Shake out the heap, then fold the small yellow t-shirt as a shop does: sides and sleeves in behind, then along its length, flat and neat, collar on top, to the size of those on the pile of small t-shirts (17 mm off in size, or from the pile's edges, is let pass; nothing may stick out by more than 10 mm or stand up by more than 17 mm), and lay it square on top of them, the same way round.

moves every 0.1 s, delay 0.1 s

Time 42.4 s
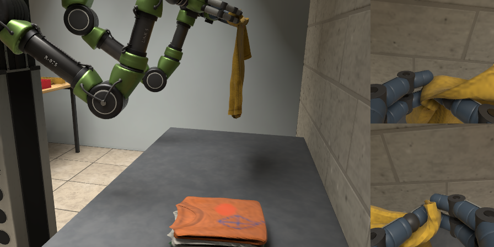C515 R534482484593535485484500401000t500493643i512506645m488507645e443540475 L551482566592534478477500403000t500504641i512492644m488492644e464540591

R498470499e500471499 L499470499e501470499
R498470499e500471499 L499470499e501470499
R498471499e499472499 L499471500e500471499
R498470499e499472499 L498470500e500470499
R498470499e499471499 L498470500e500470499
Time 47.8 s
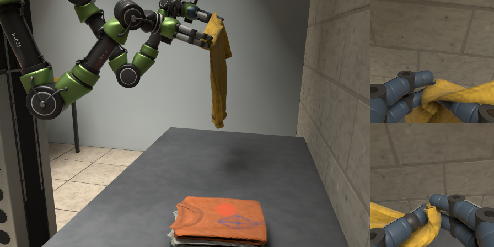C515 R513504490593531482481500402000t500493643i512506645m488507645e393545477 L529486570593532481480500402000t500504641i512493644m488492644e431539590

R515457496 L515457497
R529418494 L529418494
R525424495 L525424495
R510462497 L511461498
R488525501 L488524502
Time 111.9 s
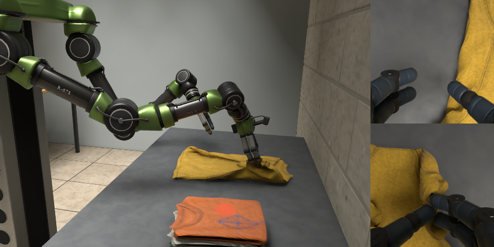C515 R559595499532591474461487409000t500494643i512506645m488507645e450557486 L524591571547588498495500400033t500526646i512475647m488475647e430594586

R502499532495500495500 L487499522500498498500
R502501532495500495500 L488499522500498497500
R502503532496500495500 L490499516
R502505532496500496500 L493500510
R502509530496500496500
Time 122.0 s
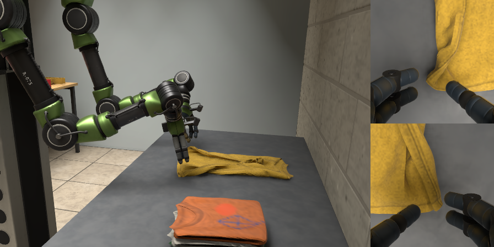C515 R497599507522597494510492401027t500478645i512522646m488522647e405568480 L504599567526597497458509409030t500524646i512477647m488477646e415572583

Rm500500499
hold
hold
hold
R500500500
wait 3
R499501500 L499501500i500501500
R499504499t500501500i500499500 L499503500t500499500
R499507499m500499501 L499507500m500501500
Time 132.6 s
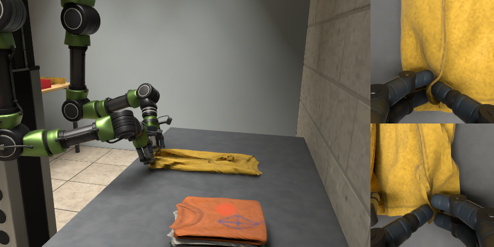C515 R467607523528589537496539408000t500492643i512507645m488508645e366575475 L472609551525597504488507401000t500507643i512493645m488492645e379574586

Lt500507502i500494501m500495501
L500498504t500509502i500493501m500494501
L500499504t500507501i500494501m500494501
L500499504t500505501i500495501m500495501
L500499504t500504500i500495500m500495500
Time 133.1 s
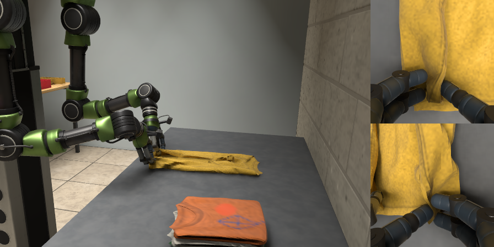C515 R467607523528589537496539408000t500492643i512507645m488508645e366575475 L473609552525597504488507401014t500516645i512486646m488485647e379574586

L499499504m500497500
hold
L499499502
hold
hold
hold
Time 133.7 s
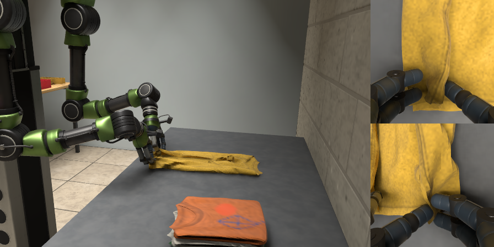C515 R467607523528589537496539408000t500492643i512507645m488508645e366575475 L473609553525597504488507401021t500519645i512481646m488482647e379574586

hold
L499496500
L499493500t500501500i500499500m500499500
L499488500
L499485500t500502500m500498500
L499483500t500501500m500499500
R499499500498500500500 L499482501499500499500t500501500i500499500m500499500
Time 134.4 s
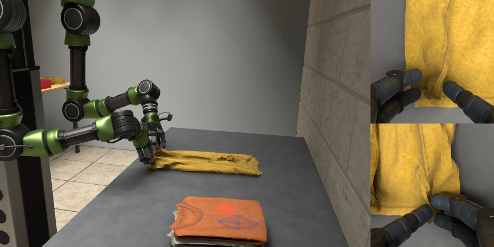C515 R467607523528589537496539408000t500492643i512507645m488508645e366575475 L473605553525597504488507401023t500521645i512481646m488481647e380574586

R499499502494501500500 L501482504496501499500
R500499503490502501500 L503483508493502498500t500501500i500499500m500499500
R500499506487503502500 L506485514491502498500
R500499507486504502500 L508487519491503497500i500499500m500499500
R500499508485504502500 L509488521490503497500
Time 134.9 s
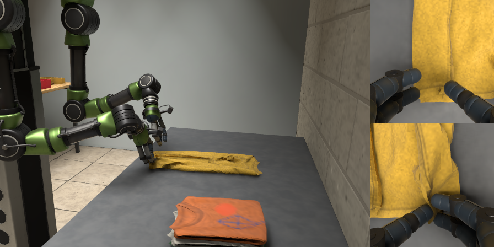C515 R467607524527592527494530405000t500492643i512507645m488508645e368575475 L474599556527596497486500401025t500522645i512480646m488480647e381575585

R501498509485504502500 L509490521491503497500
R501498509485504502500 L509492519493502498500
R500499509485504502500 L508494517496501499500
R500500509484504502500 L508495515
R500502509484504502500 L507495513499500500500
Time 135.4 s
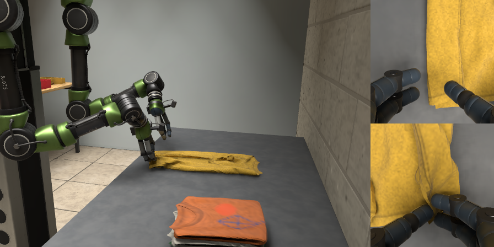C515 R468607527525597506488510401000t500493643i512507645m488508645e373575476 L478596563529595486483491402026t500522645i512479647m488479647e384575583

R500503509484504502500 L508496511
R499503509485504502500m500497499 L508496510
R499504508486503502500 L507497509
R499504507487503502500 L506498508
R499503506489503501500 L504498506
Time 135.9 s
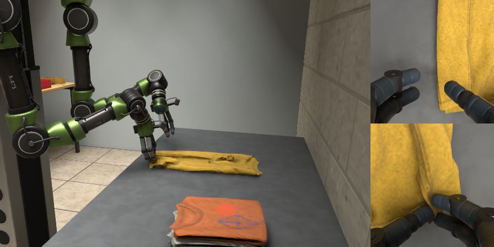C515 R468608530522596485483489402000t500493643i512508645m488508645e379574480 L481594567529594485483490402026t500522645i512479647m488479647e388575583

R499502505492502501500i500497499 L503499504
hold
hold
hold
hold
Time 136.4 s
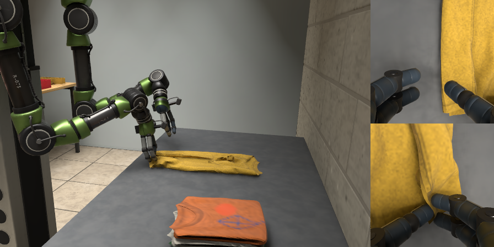C515 R468609531520595476481480404000t500493643i512507645m488508645e383574483 L483594569529595485483490402026t500522645i512479647m488479647e390575583

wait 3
R499500497
R499500495
R499500494
R499499494
R499499494t500502500i500498500m500498500
R499499495t500501500i500499500
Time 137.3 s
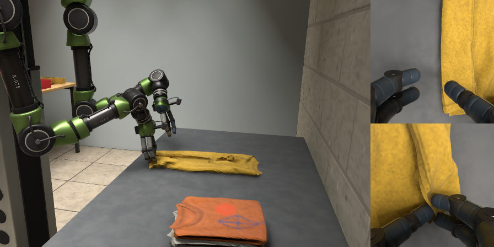C515 R468609530520595476481480404000t500493643i512507645m488508645e382574482 L483594569529595485483490402026t500522645i512479647m488479647e390575583

R499499496t500499500i500501500m500499500
R499498496t500495502i500505501m500504501
R499498496t500491502i500508501m500508501
R499498496m500507501
Rt500492501i500507501m500507501
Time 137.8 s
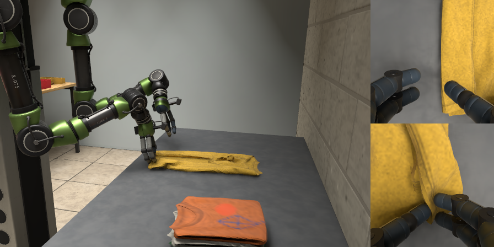C515 R468609528520595476481480404006t500488645i512512646m488511646e381574482 L483594569529595485483490402026t500522645i512479647m488479647e390575583

R498499497i500505500m500505500
Ri500503500
Rt500499500
R499499499
hold
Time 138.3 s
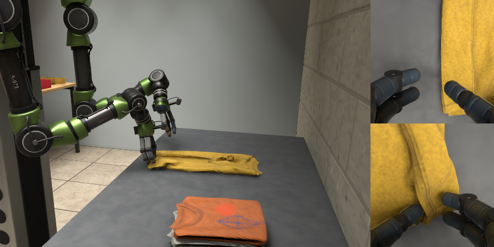C515 R468609527520595476481480404021t500480646i512518647m488519646e381574482 L483594569529595485483490402026t500522645i512479647m488479647e390575583

hold
R499496500i500501500
R499493501t500498500i500502500m500502500
R500487502
R500483502t500497500i500503500m500503500
R500480502501500499500
R501479500502500498500t500497500i500503500m500503500
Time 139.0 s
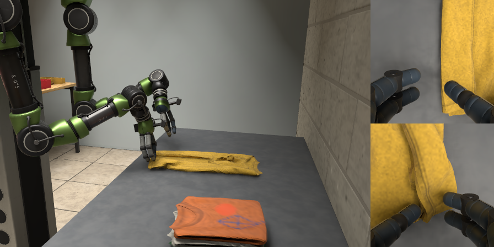C515 R468606528520595476481480404025t500478646i512520647m488521646e382574482 L483594569529595485483490402026t500522645i512479647m488479647e390575583

R503480497505500497500
R506481494507500496500t500497500i500504500m500504500
R511483490509500495500m500503500
R515485486509500495500t500497500i500503500m500503500
R518487484509500495500i500502500m500502500
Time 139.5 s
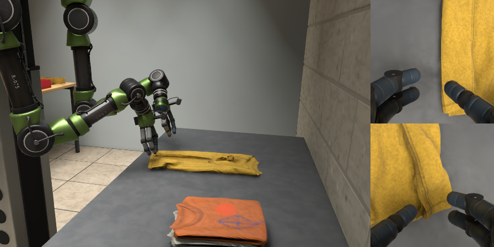C515 R470598527524595482481487403034t500474646i512525647m488525647e382574482 L483594569529595485483490402026t500522645i512479647m488479647e390575583

R518490483508500496500t500498500i500502500m500502500
R516493485507500496500
R513495487505500497500
R508497492
hold
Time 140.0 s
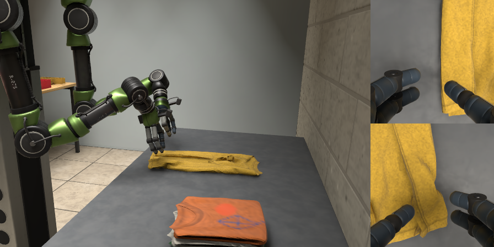C515 R477595521529595493480498402039t500472646i512527647m488528647e382574480 L483594569529595485483490402026t500522645i512479647m488479647e390575583

R501499498
hold
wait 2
L502499497
R500500500t500501500i500499500 L507499494m500501500
R501500500501500501500t500505498i500496499m500497499 L513499489501500501500t500496499i500503499m500504499
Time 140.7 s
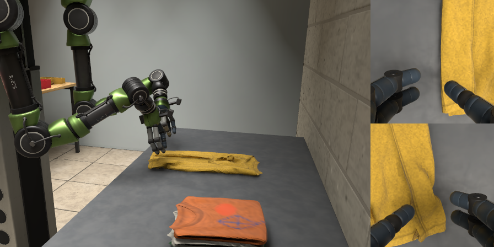C515 R478594520530595493480499402039t500472646i512528647m488528647e383574480 L483594569529595485483490402026t500522645i512479647m488479647e390575583

R502500501501500502500t500503500i500497500m500497500 L519499485501501502500t500497500i500503500m500503500
R502500501501500503500t500503500i500498500m500498500 L524499481t500498500i500502500m500502500
R503500501501500503500i500497500m500498500 L527499477500501502500t500498500i500502500m500502500
R502500500501500503500t500502500i500498500 L528499475500501502500
R503501500501500503500t500505498i500496499m500496499 L528499474501501502500t500495499i500504499m500504499
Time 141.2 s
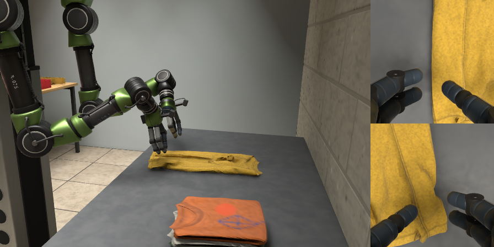C515 R479595521528596494480500402032t500476645i512524647m488525646e385574480 L490594563527595486482491402020t500519645i512482646m488482647e398575584

R503501501500500503500t500501500i500499500m500500501 L528499474501501502500t500500501i500500501m500501500
R503501501500500503500t500503500i500498500m500498500 L528499474501501502500t500497499i500502499m500503499
R503501501500500503500t500501501i500498500 L527499473500502502500t500499501i500502501m500501501
R502502501501500503500t500501500i500499500 L526499473500502502500t500498500i500501500m500501500
R503502501501500504500t500504499i500496499m500496499 L525499473501501502500t500496498i500503499m500503499
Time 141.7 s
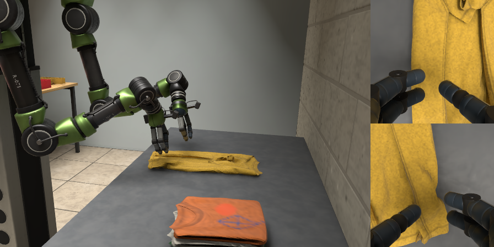C515 R480595521523597495480500402025t500479645i512521646m488522646e388573481 L502595552523596487481491402013t500515645i512484646m488485646e413572582

R503502500t500504500i500496500m500496500 L524498473501501502500t500499500i500502500m500501500
R503502500501500503500 L524498473501501502500t500498500i500502500m500502500
R502503500501500503500t500503501i500497501m500497501 L523498473500501502500t500500502i500501501m500501501
R502503501501500504500i500496501m500496501 L523499472500501502500t500500501m500501500
R503502501501500504500t500503500i500496500m500496500 L523501471500501502500t500496498i500504499m500504499
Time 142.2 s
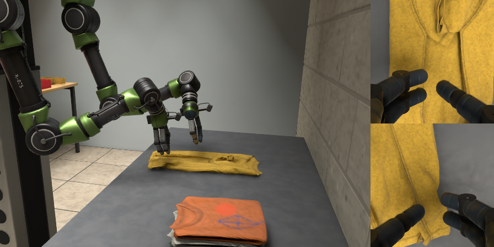C515 R482596521519598496480500402017t500484645i512517646m488518646e391573482 L511594543520597488480492402009t500513645i512487646m488487646e422570579

R503503501501500504500t500501500i500499500m500499500 L523505468501501503500t500498500i500501500m500501500
R503504501501500504500t500504499i500497499m500497499 L523509466501500503500t500496499i500503499m500503499
R503505501501500504500t500502500i500497500m500496500 L522513465501500503500t500501500i500501500m500500501
R503505501501500504500t500502499i500498499m500498499 L521516467500500503500t500497499i500503499m500503499
R503505501501500504500t500505499i500496499m500496499 L517519472500500503500t500500501i500499500m500499500
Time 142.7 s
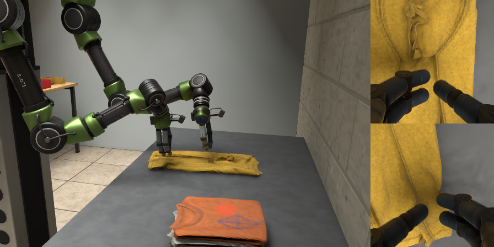C515 R483598522514599497480500402008t500488645i512512646m488514646e394572482 L520597530516598489479492402003t500510645i512489646m488490646e433564573

R502506501501500504500t500500501i500499500m500499500 L512522479t500497499i500502499m500502499
R501507501t500502500i500498500m500498500 L507524487500500501500t500495498i500503499m500503499
R500507500500500502500t500499501i500500501m500499501 L503524494t500502501i500500501m500500501
R499506500t500502499i500499500m500499500 L500521497500500500500
R499504500t500499500i500500501m500499500 L499517499m500498501
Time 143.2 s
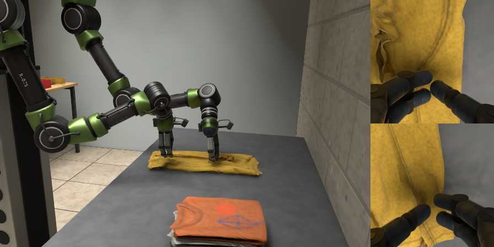C515 R484601522509600498480500402003t500490645i512510646m488511646e396571483 L525606522512599489480492402000t500507644i512492645m488492645e439561570

R499503500 L499511499
L499506500
hold
Ri500500499
hold
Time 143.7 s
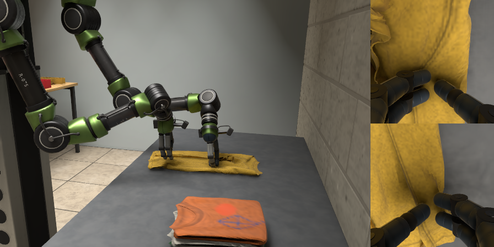C515 R484602522508600498480500402004t500489645i512510647m488510646e396571483 L525610522512599489480491402004t500511646i512490647m488490646e439561570

hold
R499502500
R499505500
R499510500
R499513500
R499515500
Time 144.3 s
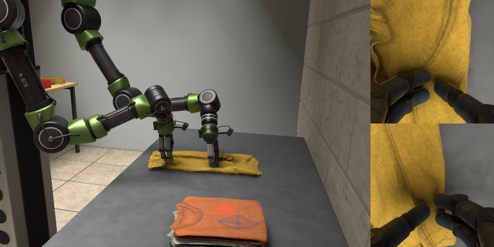C515 R484604522508600498480500402004t500489645i512510646m488510646e396571483 L525611522512599489480491402004t500511646i512490647m488490646e439561570

R499515500
R497512500
R495508500
R490504500
R485502501
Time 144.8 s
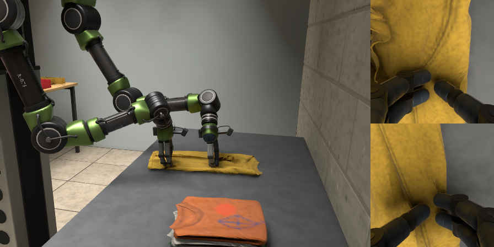C515 R483609522508600498480500402004t500489645i512510646m488510646e394572482 L525611522512599489480491402004t500511646i512490647m488490646e439561570

R480501501
R478501501
R477500502
R478500502
R478500502
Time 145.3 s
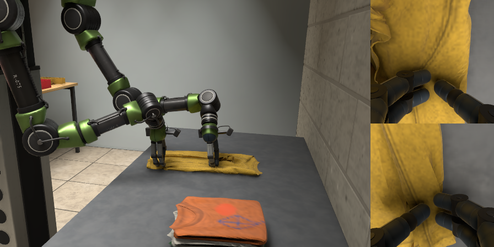C515 R476610523509600498480500402004t500489645i512510646m488510646e388573481 L525611522512599489480491402004t500511646i512490647m488490646e439561570

R478500502
R478500502
R478500502
R480500502
R482500502
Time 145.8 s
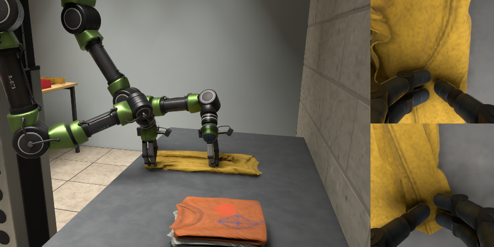C515 R468610524509600498480500402004t500489645i512510646m488510646e381574479 L525611522512599489480491402004t500511646i512490647m488490646e439561570

R486498501500500499500
R488495500500500497500t500499500i500501500m500501500
R491490500499500496500
R492485499499500495500t500498500i500502500m500502500
R494482498499500494500
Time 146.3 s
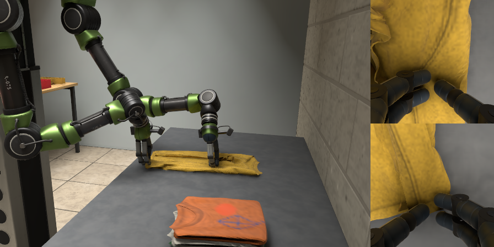C515 R463608524511599498480500402005t500488645i512511646m488511646e376575477 L525611522512599489480491402004t500511646i512490647m488490646e439561570

R495481498499500494500t500497500i500503500m500503500
R498482497499500495500
R500484496499500495500t500497500i500504500m500504500
R502485495499500496500
R504487494499500496500t500496500i500504500m500504500
